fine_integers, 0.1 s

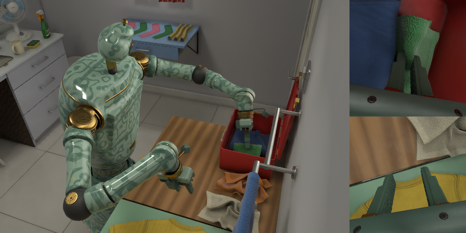R 511 -275 151, 21 25 -95, 98 -6 20, 39. L 677 108 63, 23 -51 -83, -1 -86 52, 10. Base. Camera 752 -948 1026, -29 74 -61, 94 34 -4
51085,-27507,15141,-22100,-21238,-5032,3929,67737,10751,6292,25806,686,3018,980,0,0,0

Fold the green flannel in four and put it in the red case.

51075,-27518,15139,-22098,-21238,-5035,3929,67597,10388,7649,26316,590,3160,482,5,3,0
